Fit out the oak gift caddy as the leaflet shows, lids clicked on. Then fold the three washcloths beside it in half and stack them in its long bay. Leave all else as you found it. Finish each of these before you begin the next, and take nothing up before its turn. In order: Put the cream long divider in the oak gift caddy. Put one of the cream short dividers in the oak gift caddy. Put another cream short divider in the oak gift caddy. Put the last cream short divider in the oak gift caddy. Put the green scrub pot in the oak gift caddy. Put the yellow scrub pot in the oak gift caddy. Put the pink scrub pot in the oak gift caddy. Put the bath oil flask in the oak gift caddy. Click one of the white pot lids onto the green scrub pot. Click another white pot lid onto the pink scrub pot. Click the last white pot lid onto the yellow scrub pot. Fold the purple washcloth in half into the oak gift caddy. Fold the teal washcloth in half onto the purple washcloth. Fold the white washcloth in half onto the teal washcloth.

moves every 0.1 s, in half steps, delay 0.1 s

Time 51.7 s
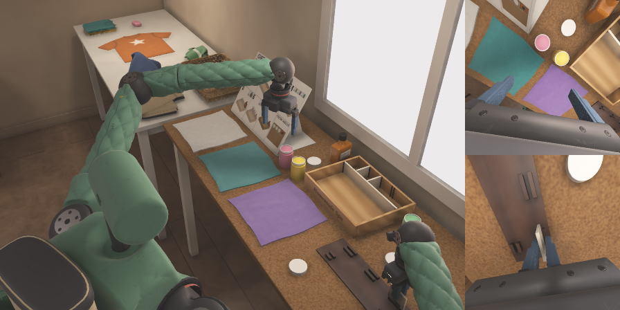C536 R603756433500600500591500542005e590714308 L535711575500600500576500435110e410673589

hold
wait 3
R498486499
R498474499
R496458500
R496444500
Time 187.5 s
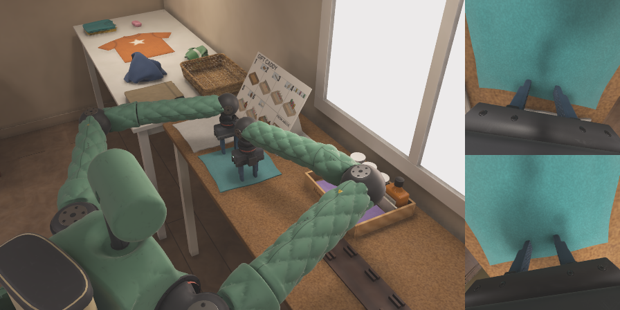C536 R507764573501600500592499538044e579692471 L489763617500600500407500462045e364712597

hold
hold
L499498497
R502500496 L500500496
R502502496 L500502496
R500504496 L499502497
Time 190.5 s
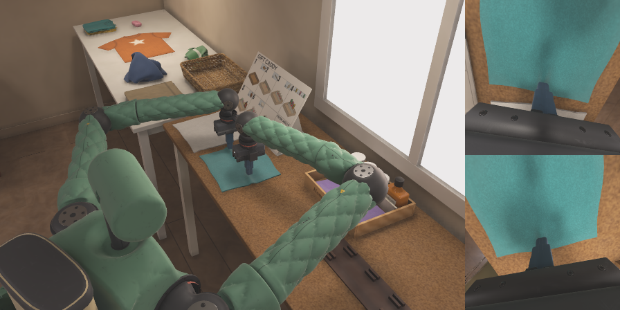C536 R507757573500600501593500538000e580689469 L489757616500600500407500462000e364710597

R501452498 L499452497
R499450497 L500452496e513482501
R500452496 L500452496
R502450496 L500450496
R502452496 L499450497
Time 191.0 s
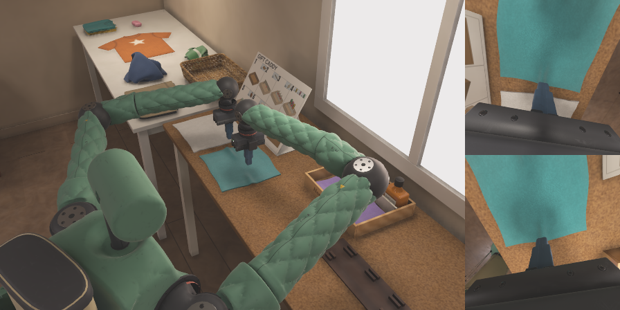C536 R507745573500600501592500538000e579683468 L489745616500600500407500462000e365705597

R499452497 L499450497
R499452497e485482510 L500452496
R499458497e488488509 L500456496
R499462497e491494509 L500462496
R501472498e492500510 L502470496
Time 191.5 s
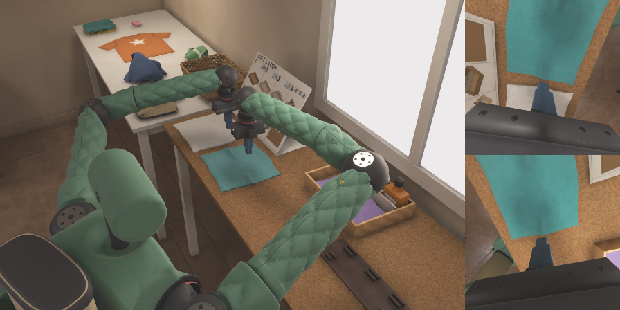C536 R507733573500600501593500538000e578677467 L489733616500600500407500462000e366701596

R501478498 L502478496
R502488496
R500494496 L499494497
hold
R499496497
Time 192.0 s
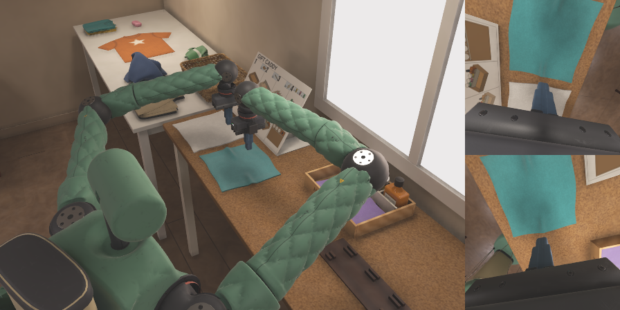C536 R507729573500600501593500538000e577675466 L489729616500600500407500462000e367699596

R499498497500500500510 L499498497502500501510
R499506497498500499508 L499506497502500501508
R499516497498500499518 L499516497500500500517
R499530497 L499530497500498500500
R500542496500500500532 L499540497500498500526
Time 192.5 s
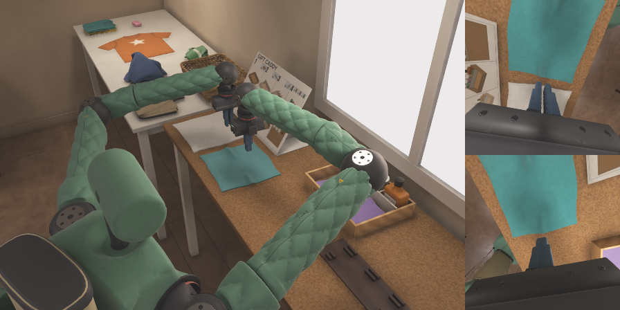C536 R507731573500600500593500538000e577676467 L489732616500600500407500462016e367700596

R500550496e502534513 L499548497e503520504
R500552496500500500540e499530513 L497550496500500500513
R497552496500498500531 L497552496
R499552497 L497552496
R499550497 L498550499
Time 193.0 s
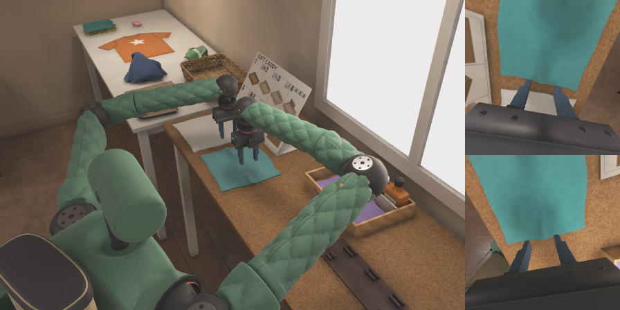C536 R507745573500600500592500539045e578682468 L489745616500600500408500462045e365705597

R500546496 L499546497
R500542496 L499544497
R499542497e498530512 L499542497e507518504
R499538497e498528512 L499538497
R499532497e499528511 L500530496
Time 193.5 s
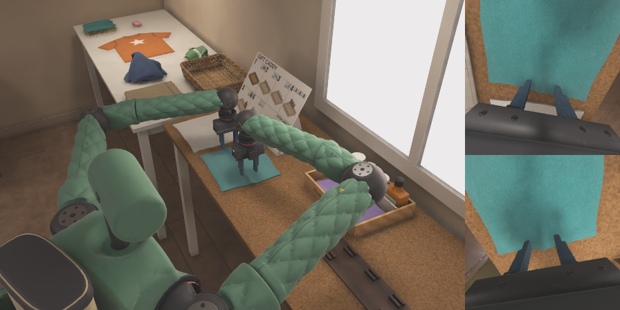C536 R507758573500600500592500539045e579689470 L489758616500600500408500461045e364710597

R502526496e495524513 L502524496
R501516498 L501516498
R499506497
L499500497
hold
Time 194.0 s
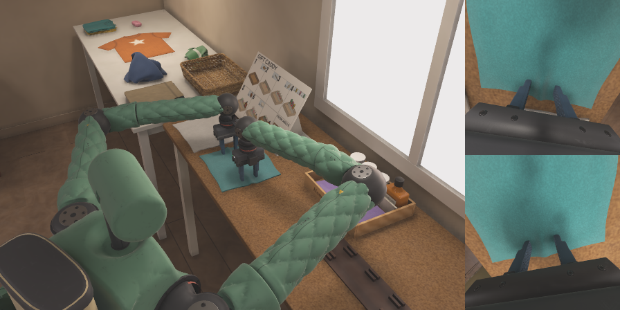C536 R507763573500600500592500539045e580692470 L489763616500600500408500461045e364712597

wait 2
R501500498 L499498497
R501502498 L499500497
R499504497 L501502498
R499502497 L502504496
R499504497 L500504496
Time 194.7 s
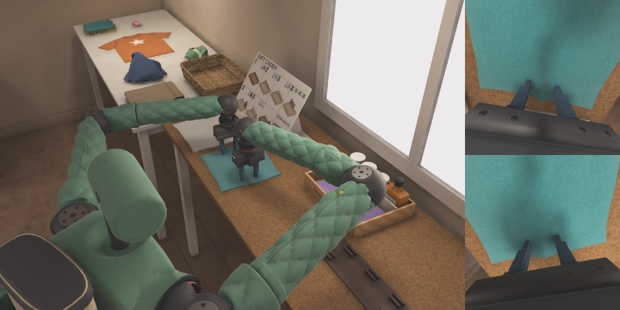C536 R507764573500600500592500539045e580692470 L489764616500600500408500461045e364712597

R499504497
hold
R499504497500500500494 L502502496500498500494
hold
R499502497500500500494 L500502496500500500500
hold
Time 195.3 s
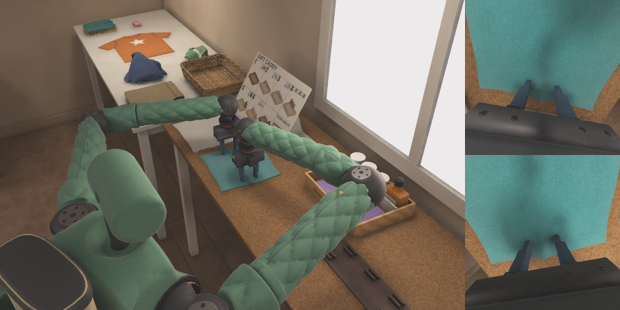C536 R507764573500600500592500539040e580693470 L489764616500600501408500461039e364712597

R501504498500500500494 L499504497500500500494
hold
R502502496500500500494 L499502497500500500495
hold
R499504497500500500494 L501502498499500502493
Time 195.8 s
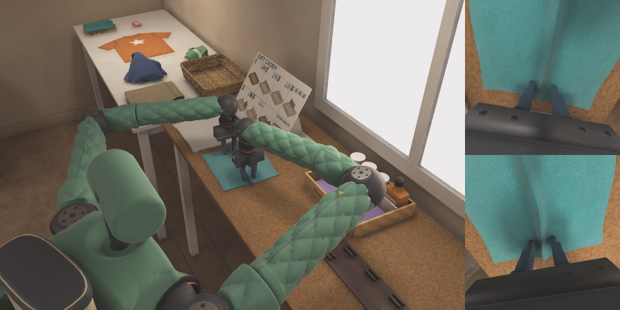C536 R507764573500600500592500539030e580693471 L489764616500600501408500461030e364712597

hold
R500502496500500500495 L501502498500500500495
L499502497
R501504498500500500494 L499502497500500500494
hold
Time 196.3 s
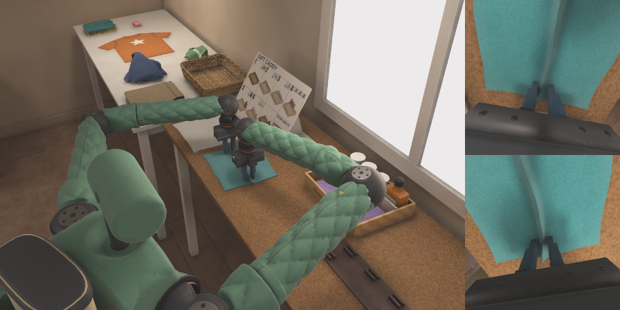C536 R507764573500600500592500539020e580693470 L489764616500600500408500461020e364713597

R500502496500500500494 L499502497500500500495
hold
R499502497500500500497 L499502497500500500496
hold
hold
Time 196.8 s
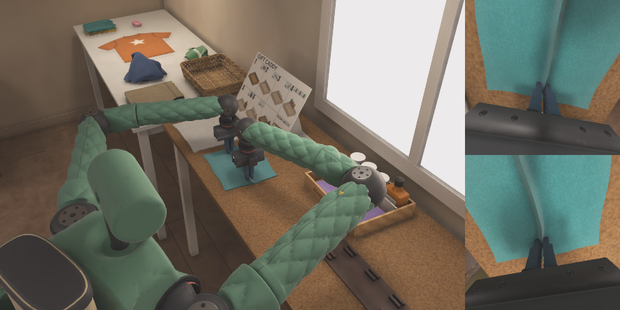C536 R507764573500600500592500539006e580693470 L489764616500600500408500461006e364713597

hold
R502504496
R501504498500500500490 L499504497500500500490
hold
R499502497 L499502497
hold
R499504497
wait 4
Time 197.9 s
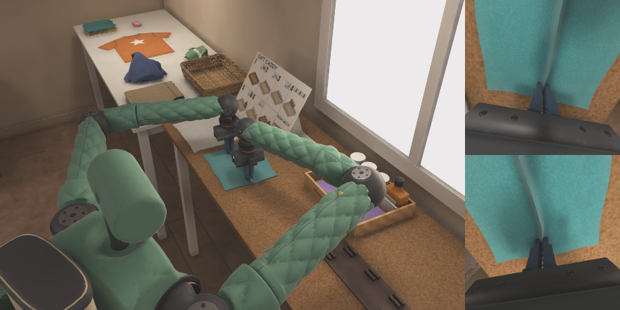C536 R507764573500600499592500539004e580693471 L489764616500600500408500461004e364713597

R499494497 L497494496
R499484497 L497484496
R499472497 L499472497
R500460496 L500458496
R500450496 L500450496
R500448496e494486503 L500446496
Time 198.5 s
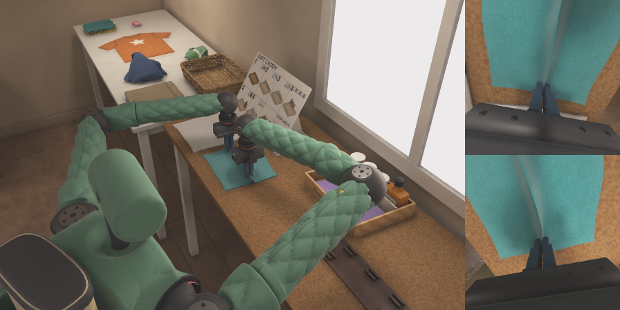C536 R507760573500600499592500539004e580691470 L489760616500600500408500461004e363711597

R501450498e491482504 L502446496
R501448498e491482504 L502448496499500502500
R501448498e494488503 L499450497
R501448498e493488505 L499448497
R501448498e491486504 L499446497
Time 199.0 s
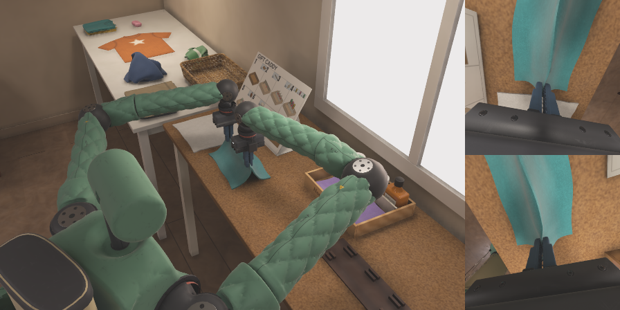C536 R507747573500600500592500539004e579684469 L489747616499600500408499461004e365706597

R499448497e491486504 L500448496
R499448497e491488504 L502446496
R501446494e492484502 L504446493
R510442485 L511442483
R522438473 L522436473e536474501
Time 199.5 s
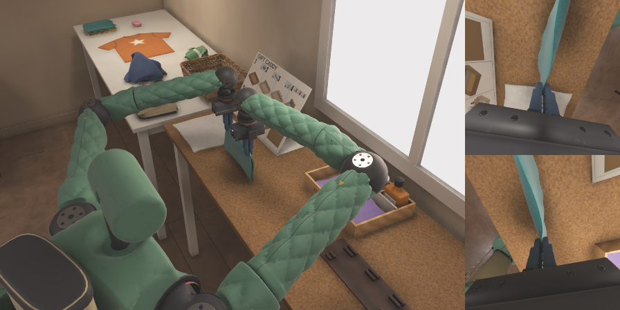C536 R507734572500600499592500539004e577678467 L489734616499600500408499461004e366702596

R532448458 L532446458e540476502
R538460448 L538460448
R543476442 L542476441
R543488439e536508451 L542488441
R545492438e536508447 L545492438
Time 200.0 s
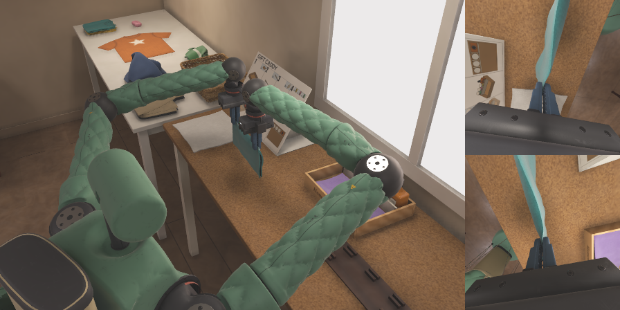C536 R515723562500600500592500539004e584673456 L497723605499600500408499461004e374695596

R544492437e536512447 L544492437
R545492436e535512444 L545492436
R545492436e534510443 L545492436
R546492437500500500500e532512442 L546492437
R545492438e531516444 L545492438
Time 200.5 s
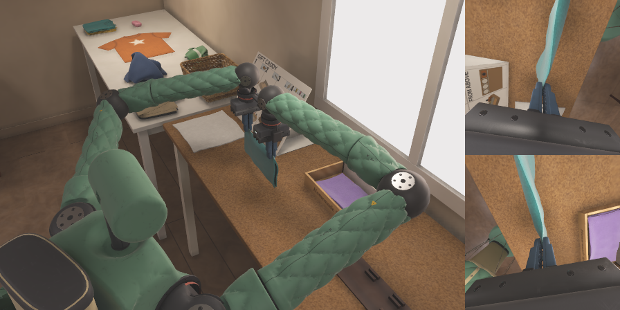C536 R527721547500600500592500539004e594674439 L508722590499600500408499461004e386693597

R544492437e529516443 L544494437500498500500
R541492443e524514447 L541492443
R526494462e517512466 L527494460
R509496484e507510492
R498498499e501508507
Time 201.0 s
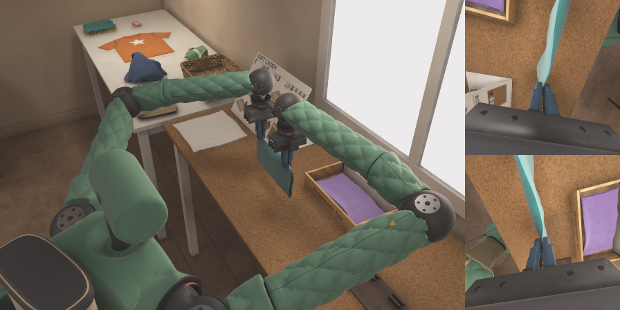C536 R537720533500600500592500539004e600675424 L519720576499600500408499460004e397691596

hold
hold
hold
hold
L499496497
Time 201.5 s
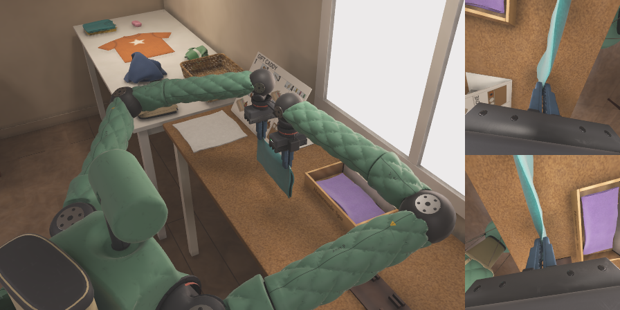C536 R537720533500600500592500539004e600675424 L519721576499600500408499460004e397691596

R504496493 L502496492
R518494471 L518494471
R535494449 L537494450e554496493
R546492436 L549492436e565490490
R551492437 L551490437e566490488
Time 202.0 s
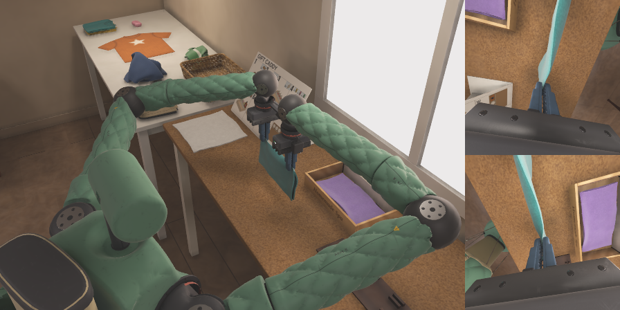C536 R541720528500600500592500539004e602676418 L522720571499600500408499460004e402690595

R552492442500498500500 L551492444e567494487
R555494450 L555496450
R561494460e513518448 L559496459499500497500
R566494468499500497500e510512453 L564494467500500496500
R568494476501500494500 L567494478503498495500
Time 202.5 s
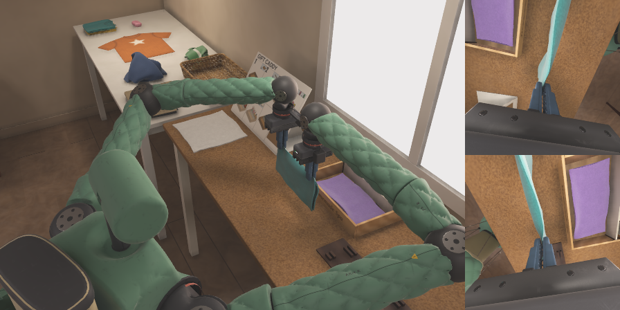C536 R555719514500600500592500540004e607679400 L537719557499600500408499460004e418686591

R570494486502500492500 L570496484504500493500
R575496496502500492500 L574498495504500493500
R573496504504500493500 L575498505502500492500e565504477
R573498508504500493500 L572498510503500490500
R572496510502500492500 L572496510505500491500
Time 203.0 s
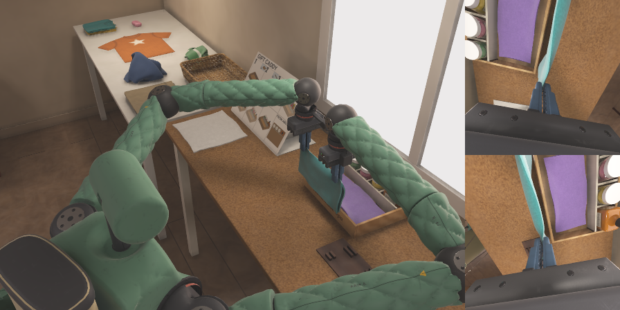C536 R575718511504600502592495540004e608682391 L556719554504600502408504460004e434685586

R571496512502500492500e502506501 L572496510505500491500
R574496511503502490500 L573496513504500493500
R572496510505502491500 L570496514502500492500
R570498514505500491500 L570496514503500490500
R563498514504500493500 L563498514505500491500e558508470
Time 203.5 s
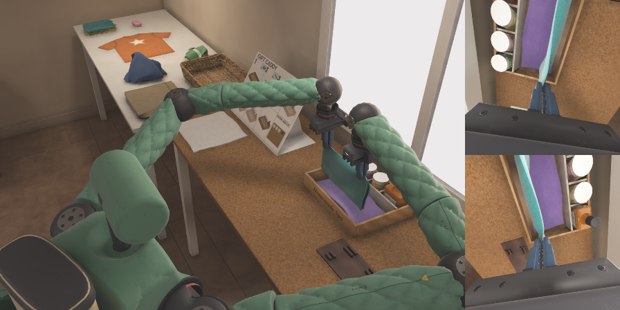C536 R595718514510599504591489539004e609684388 L576719557509599504409510461004e448686579

R551498515502500492500 L551498515505500491500e551506473
R544498515502500492500 L544498515e541506475
R537500516504500493500 L537500516502500492500e539512478
R535500515504500493500 L535500515504500493500
R527498513 L529500514504500493500
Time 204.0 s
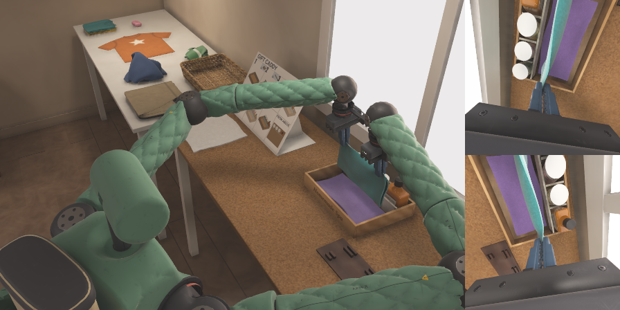C536 R609719518516599507591483539004e609685390 L590720561515599506409516461004e458686574

R522496510500500496500 L522498510
R514498508502500496500 L512498507
R504498505502500496500 L505498503
L500496500501500498500
hold
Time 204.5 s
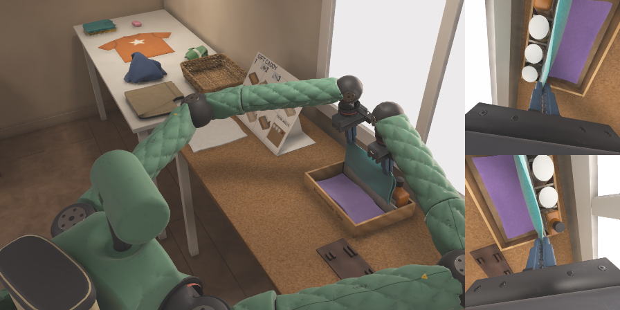C536 R615720520518598508590480539004e609686391 L596720564518598508410519461004e461687571

L496496500
hold
hold
R496496500 L496498500
R495494502e499498513 L493498501
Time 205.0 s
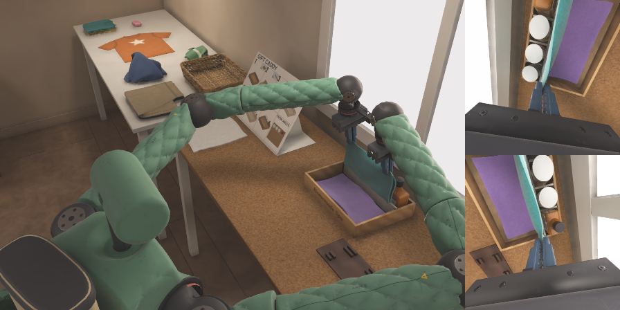C536 R615720520519598508590480539004e609686391 L596720564518598508410520461004e461687571

hold
L495496502
hold
hold
hold
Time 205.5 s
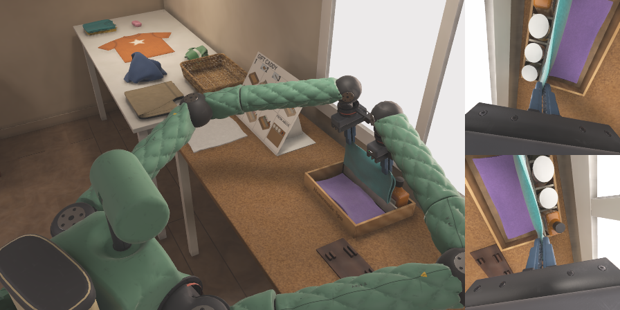C536 R614720521519598508590480539004e609684391 L596720564518598508410520461004e461687572

hold
R496496500
hold
hold
hold
hold
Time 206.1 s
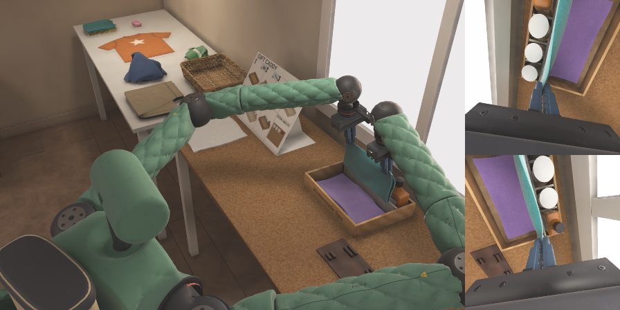C536 R614720521519598508590480539004e609684391 L596720564518598508410520461004e461687572

hold
hold
hold
R497502501 L498502499
R499510502 L500510500
R501520503 L501518503499500497500
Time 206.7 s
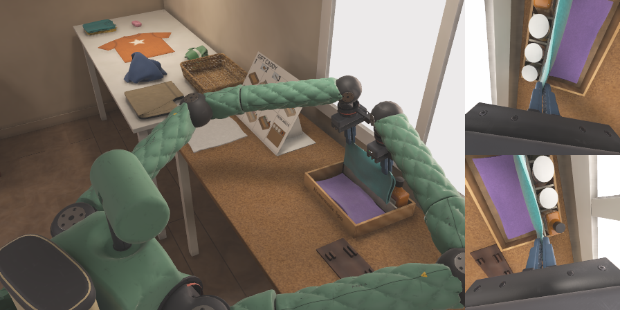C536 R614720521519598508590480539004e609685391 L596721564518598508410520461004e461687572

R503526504 L503524504
R503532504501500498500 L503530504
R503534504 L503530504501500498500
R501532503 L501530503
R499530502 L497528501
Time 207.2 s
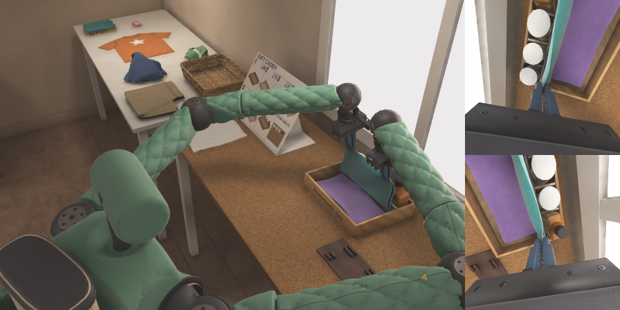C536 R616728522519598508590479539004e610688391 L597728565519598508410520461004e461691573

R492528498e502514508 L492526498e507520499
R485522494 L487522495
R480516491 L480518491
R478518490 L478518490
R477518492 L477518492
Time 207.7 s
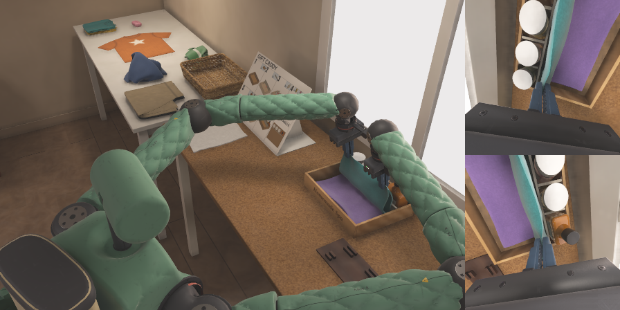C536 R614735521519598508590479539004e611691390 L595735564519598508410521461004e459694575

R479518493 L479520493
R479518493 L477518492
R478518490 L478518490
R478516490 L478516490
R475516491 L477518492
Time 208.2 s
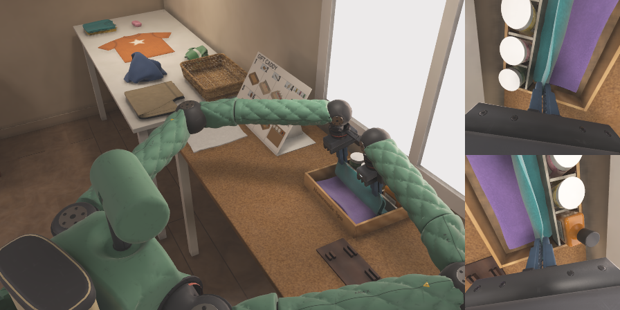C536 R609741519519598508590479539004e611693388 L590741562519598508410521461004e455697578

R477516492 L477518492
R478518490 L478518490
R478518490e502508505 L478516490e494510503
R478518490 L478518490e495512504
R477516492 L478516490
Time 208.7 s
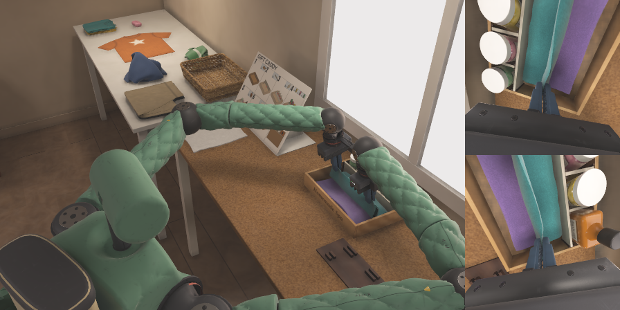C536 R603747517519598508590479539004e612695387 L585746560519598508410521461004e450700581

R479516493 L478518490
R479516493 L477518492
R478516490 L479518493
R478518490 L477518492
R478518490 L478516490
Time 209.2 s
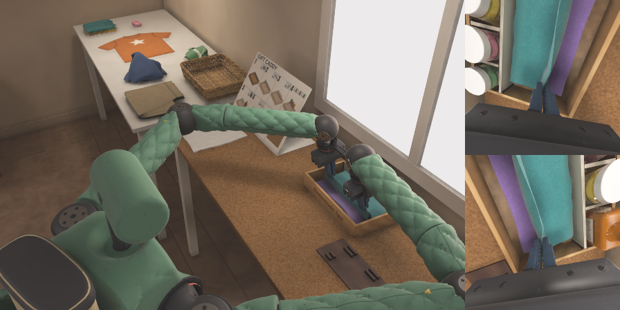C536 R598752514519598508590479539004e612697386 L580752557519598508410521461004e446702584

R477518492 L478516490
R479516493 L480516491
R479514493 L482516492
R483512493 L483514493
R487510495 L485510494
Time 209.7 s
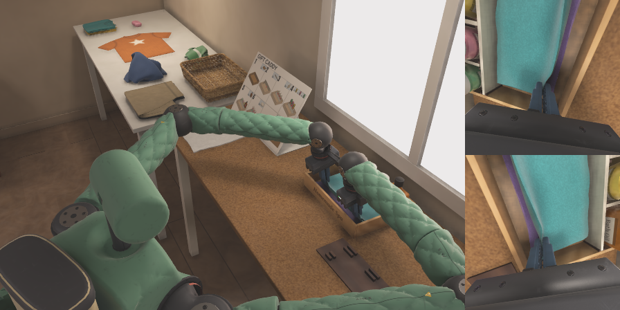C536 R593757512519598508590479539004e612699385 L575757555519598508410521461004e443705586

R489506496 L489506496
hold
hold
hold
R498498499500500500513 L496498500500500500513
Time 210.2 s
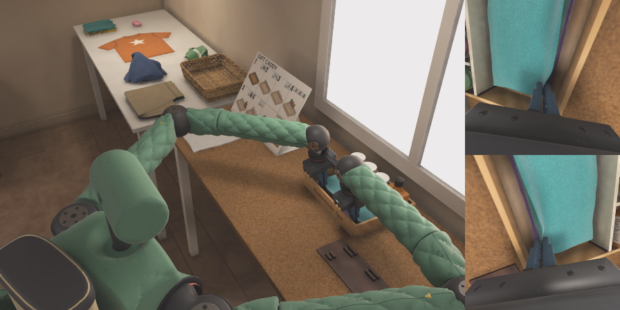C536 R592759512519598509590479539004e612700385 L573759554520598508410521461004e441706586

hold
hold
R496498500 L498496499
hold
hold
hold
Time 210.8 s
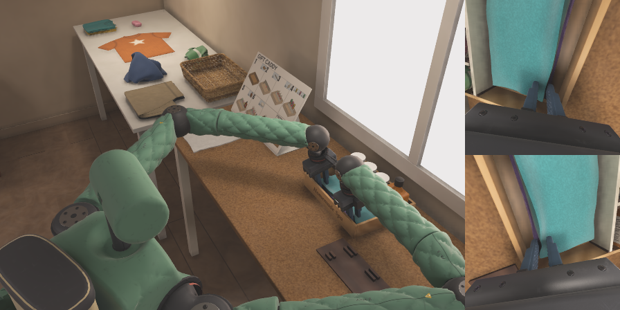C536 R592759512519598509590479539017e612700385 L573759554519598508410521461017e441706586

hold
R496492498 L496492500
R496486498 L496488500
R494480499 L494482499
R494476499e499490511 L493478496e507492495
R494472499500498500500 L492472498
R495466497 L492466498
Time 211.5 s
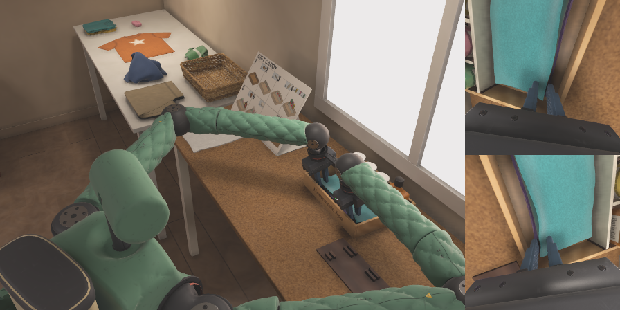C536 R591756511519598508590479539017e612698384 L573756554519598508410521461017e441704587

R493454496 L492452498500498500500
R492440498499500502506 L491440495499498502506
R489430499496500507500 L489432496496500507500
R487432495492500514510e496478516 L487432495495500513505e522472485
R487436495491500516500 L487436495493500517500e528470481
